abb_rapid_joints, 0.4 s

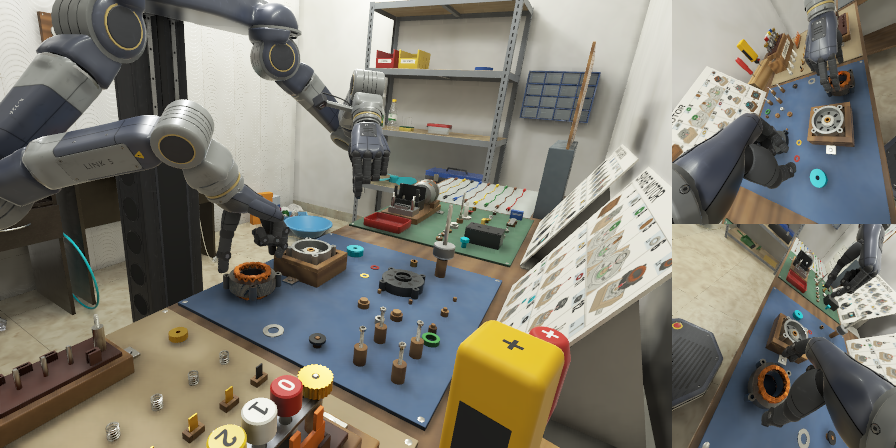R joints 83 39 -95 114 69 -82 -50, 340 -145 67, 0 0 -100, 18 98 0, 89, tips 15 -5 124, 24 99 126, 6 99 125, -10 40 66, -21 39 60. L joints 60 54 -82 119 63 -75 -5, 401 102 152, 0 -1 -100, -57 82 -1, 9, tips 15 -30 125, 15 -64 125, 6 -44 74, -10 -40 66, -22 -40 59. Torso joints 618. Base. Camera 764 -585 332, -49 82 -32, 85 53 6
T_ROB_R: MoveAbsJ [82.6,39.0,-95.4,114.2,69.3,-81.7,-50.5], vmax, fine, tool0;
T_ROB_R: g_MoveTo 89.4;
T_ROB_R: Set_thumb [15.4,-5.3,124.4];
T_ROB_R: Set_index [23.6,99.1,125.8];
T_ROB_R: Set_middle [6.1,99.1,125.5];
T_ROB_R: Set_ring [-10.0,40.4,66.1];
T_ROB_R: Set_little [-21.3,39.2,59.6];
T_ROB_L: MoveAbsJ [59.6,54.0,-81.8,118.7,63.4,-75.1,-4.9], vmax, fine, tool0;
T_ROB_L: g_MoveTo 8.8;
T_ROB_L: Set_thumb [14.9,-29.8,124.5];
T_ROB_L: Set_index [15.3,-63.7,125.4];
T_ROB_L: Set_middle [6.2,-43.6,74.4];
T_ROB_L: Set_ring [-9.6,-40.2,66.4];
T_ROB_L: Set_little [-21.5,-39.6,59.0];
Set_torso [618.2];
Set_base [0.0,0.0,0.0];

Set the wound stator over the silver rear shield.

T_ROB_R: MoveAbsJ [82.5,39.0,-95.5,114.2,69.2,-81.7,-50.4], vmax, fine, tool0;
T_ROB_R: g_MoveTo 89.3;
T_ROB_R: Set_thumb [15.4,-5.3,125.0];
T_ROB_R: Set_middle [6.0,99.3,125.5];
T_ROB_R: Set_ring [-10.0,40.4,66.3];
T_ROB_R: Set_little [-21.0,39.2,60.2];
T_ROB_L: MoveAbsJ [64.9,54.9,-79.9,116.3,68.8,-76.2,-12.6], vmax, fine, tool0;
T_ROB_L: g_MoveTo 8.6;
T_ROB_L: Set_thumb [15.6,-30.4,124.5];
T_ROB_L: Set_index [15.1,-64.0,125.4];
T_ROB_L: Set_middle [6.1,-43.5,74.5];
T_ROB_L: Set_ring [-9.6,-40.2,66.6];
T_ROB_L: Set_little [-21.4,-39.6,59.1];
Set_base [0.1,0.1,0.0];
